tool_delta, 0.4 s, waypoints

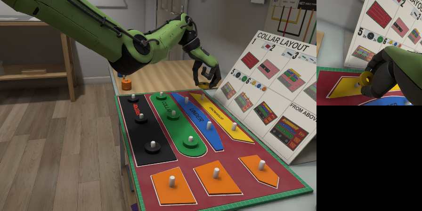R 182 313 808, 0 100 0, 97 0 -25, 34, tips 14 22 124, 23 70 126, 7 71 125, -10 42 56. Base. Camera 397, 2 45 89, 100 -3 0

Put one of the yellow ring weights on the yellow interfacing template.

R501500504500500499485t501511498i499494499m500493498r500500501 B500500500
